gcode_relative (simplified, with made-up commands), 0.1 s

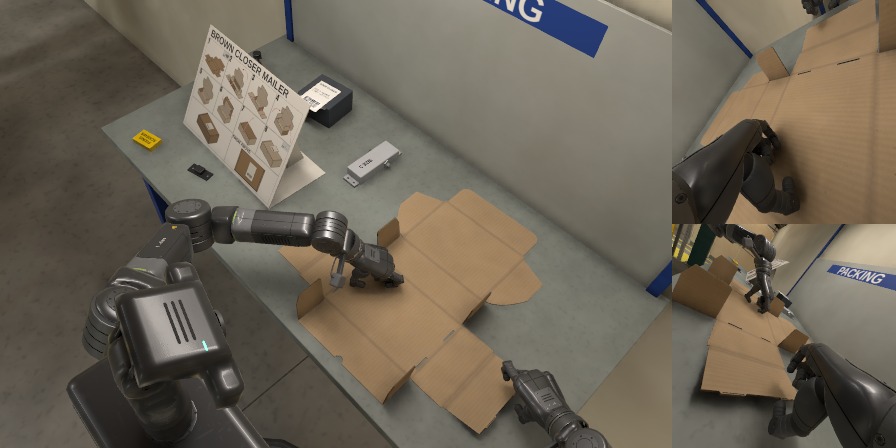R 537 -258 36, 15 35 -93, 36 85 38, 28, tips 16 17 107, 16 77 108, 6 44 75, -10 40 67, -21 39 59. L 520 108 -1, 1 0 -100, -73 68 0, 28, tips 16 -17 106, 16 -77 107, 6 -44 74, -10 -40 66, -21 -39 59. Base. Camera 20 -314 1107, 40 45 -80, 75 -66 0

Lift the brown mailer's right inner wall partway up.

T1 G91 G1 X0.0 Y0.0 Z0.0 A0.0 B0.0 C0.0 S28.2
T2 G91 G1 X0.0 Y0.0 Z0.0 A0.0 B0.0 C0.0 S29.6
